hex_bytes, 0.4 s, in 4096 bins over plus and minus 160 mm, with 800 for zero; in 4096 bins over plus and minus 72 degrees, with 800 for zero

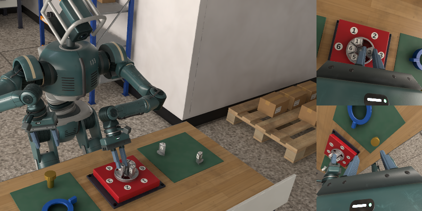R -326 860 1195, 22 98 3, -98 22 -3, 62. L -51 974 1253, 33 83 -44, -79 0 -61, 19. Base. Camera 1071, 5 48 87, 100 -10 0

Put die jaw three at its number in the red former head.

80080080080080080070B7CB80085D7FA7F87FAFF8800800800
